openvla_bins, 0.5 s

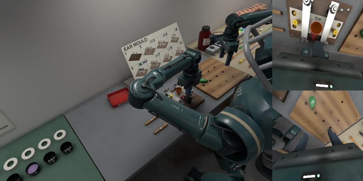R 475 -167 1009, 11 73 68, -6 -68 74, 66. L 258 11 928, 12 73 68, 79 -48 38, 0. Base. Camera 751, -10 -73 -67

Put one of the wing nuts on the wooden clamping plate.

128 128 128 128 128 128 154 137 122 120 128 123 124 32 128 128 128
